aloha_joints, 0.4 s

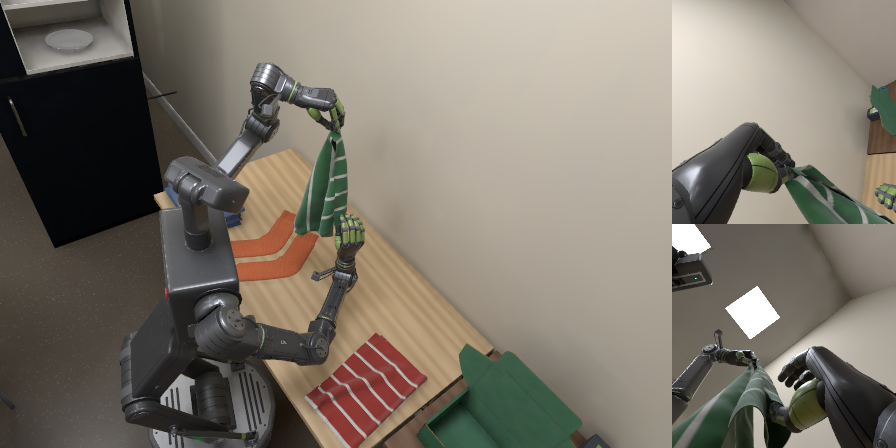R joints 48 2 -64 67 36 82 40, 448 87 1218, -5 73 69, 4 -68 73, 31, tips 15 23 124, 21 69 125, 4 69 125, -13 70 122, -28 74 110. L joints 116 37 -36 99 75 -99 26, 415 160 1504, 57 -16 -81, -69 45 -57, 0, tips 14 -39 125, 22 -49 125, 4 -48 126, -13 -47 122, -28 -49 109. Torso joints 470. Base. Camera -4 -795 2217, 31 62 -72, 94 -31 14
[2.028, 0.648, -0.626, 1.730, 1.311, -1.727, 0.459, 0.00, 0.014, -0.039, 0.125, 0.022, -0.049, 0.125, 0.004, -0.048, 0.126, -0.013, -0.047, 0.122, -0.028, -0.049, 0.109, 0.834, 0.036, -1.113, 1.163, 0.633, 1.428, 0.701, 0.33, 0.015, 0.023, 0.124, 0.021, 0.069, 0.125, 0.004, 0.069, 0.125, -0.013, 0.070, 0.122, -0.028, 0.074, 0.110, 0.470, 0.000, 0.000, 0.000]

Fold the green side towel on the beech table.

[2.028, 0.648, -0.626, 1.730, 1.311, -1.727, 0.458, 0.00, 0.021, -0.079, 0.102, 0.018, -0.027, 0.114, 0.006, -0.036, 0.119, -0.013, -0.048, 0.122, -0.028, -0.049, 0.109, 0.834, 0.036, -1.113, 1.165, 0.632, 1.427, 0.699, 0.20, 0.015, 0.027, 0.124, 0.021, 0.061, 0.125, 0.004, 0.061, 0.125, -0.013, 0.061, 0.122, -0.028, 0.067, 0.110, 0.470, 0.000, 0.000, 0.000]
